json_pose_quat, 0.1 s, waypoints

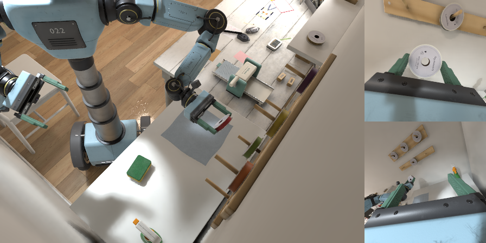R 403 13 1308, 52 85 -7, 80 -51 -32, 110. L 426 525 1169, 74 67 1, 67 -74 -4, 78. Camera 851 300 1965, -48 10 -87, 12 99 5
{"right": {"position": [0.403, 0.013, 1.308], "rotation": [0.426, -0.686, -0.253, -0.533], "gripper": 0.110}, "left": {"position": [0.426, 0.525, 1.169], "rotation": [0.269, -0.660, -0.242, -0.658], "gripper": 0.078}}

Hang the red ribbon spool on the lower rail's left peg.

{"right": {"position": [0.403, 0.013, 1.309]}, "left": {"position": [0.406, 0.548, 1.197], "rotation": [0.293, -0.603, -0.236, -0.704], "gripper": 0.075}}
